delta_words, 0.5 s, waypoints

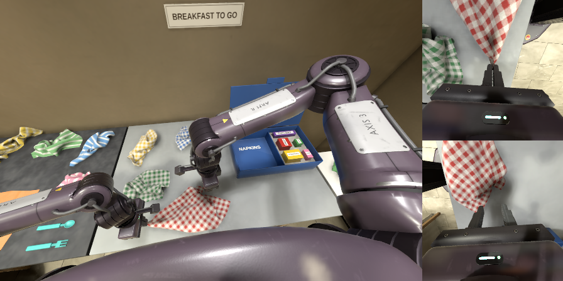R -12 544 211, 0 100 -1, -27 1 96, 40. L -256 620 85, 1 100 0, 13 0 -99, 2. Base. Head -8 52. Camera 671, 0 79 61, 100 0 0

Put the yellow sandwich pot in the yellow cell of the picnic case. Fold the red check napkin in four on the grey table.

R left 15 down 15 away 10 ccw 19 close 7 L near 1 tipaway 0 close 2 B500499500
